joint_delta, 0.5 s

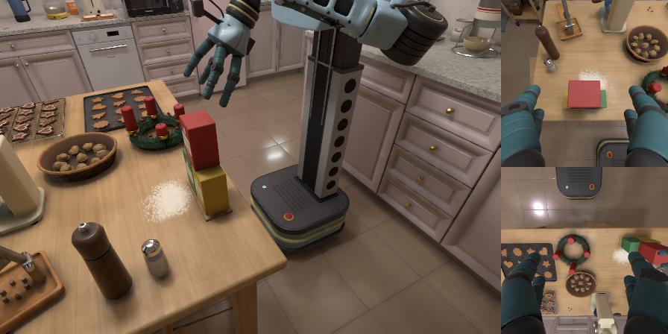R joints 119 -2 -99 58 120 -98 -30, 485 48 426, 0 0 -100, 0 100 0, 112, tips 19 -66 131, 19 66 131, -19 66 131, -19 -66 131. L joints 27 67 -16 119 -123 80 -57, 530 343 297, 60 0 -80, -1 -100 0, 112, tips 19 66 131, 19 -66 131, -19 -67 131, -19 66 131. Torso joints 725. Camera 689 881 510, -34 -72 -61, -90 44 -3

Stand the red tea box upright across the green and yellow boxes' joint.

L529508511510529534501500t500500500i500499499m500500500r500500500
